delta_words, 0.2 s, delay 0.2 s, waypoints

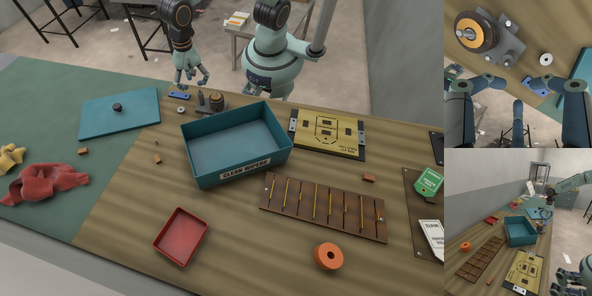R -145 529 628, 0 100 0, -99 0 17, 42, tips 0 -29 133, 25 14 133, -25 14 133. Base. Camera 619, -5 84 54, 100 6 0

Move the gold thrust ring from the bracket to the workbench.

R right 70 up 30 near 40 ccw 5 close 2t500501500i499500500m501500500
